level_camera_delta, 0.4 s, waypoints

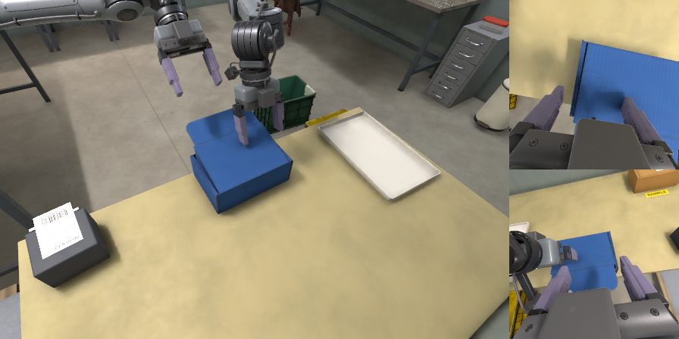R -109 319 509, 39 67 -63, -85 0 -53, 80. L 35 439 499, 15 96 -24, -84 -1 -54, 94. Base. Camera 555, 3 76 65, 100 -4 0

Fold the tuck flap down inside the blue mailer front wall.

R500500500500500500500 L504479493500500500500 B500500500
